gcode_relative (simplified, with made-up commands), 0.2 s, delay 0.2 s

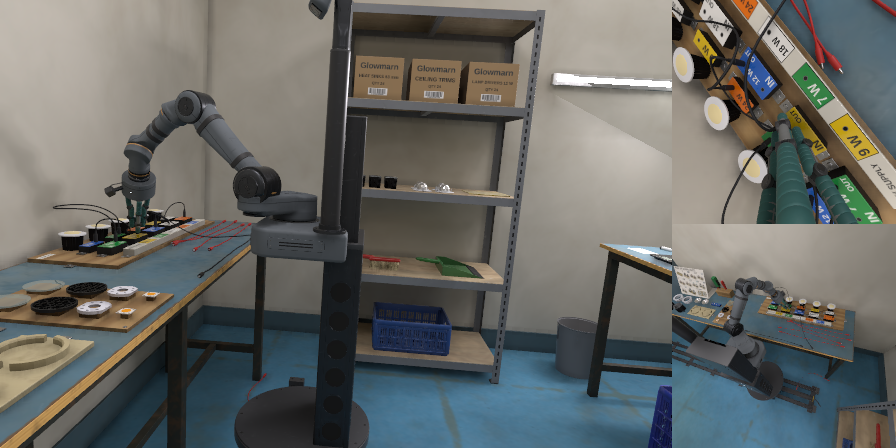R 609 -114 831, 25 -44 -87, -97 -6 -24, 24. Base. Camera -142 1400 1124, 5 -99 -16, -100 -6 6

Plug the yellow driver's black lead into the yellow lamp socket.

G91 G1 X-25.7 Y-3.0 Z38.5 A4.5 B3.1 C6.1 S23.7
